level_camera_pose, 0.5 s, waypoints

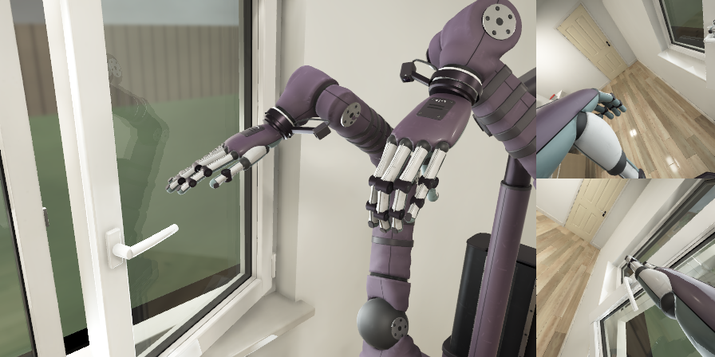R -50 311 775, -20 98 -5, -87 -20 -45, 32, tips 62 118 83, 27 160 110, 4 170 116, -18 162 111, -41 132 101. L 191 229 569, 0 100 0, 74 0 67, 114, tips 15 24 137, 21 -109 141, 4 -109 141, -13 -110 136, -28 -111 118. Camera 1763, 0 32 95, 100 -1 0
R488578444480598495413480455032t500500500i500500500m500500500r500500500l500500500 L548557392500600500574500567114t500500500i500500500m500500500r500500500l500500500

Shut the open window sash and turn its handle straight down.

R465592429456590494412455485032t500500501l499503496
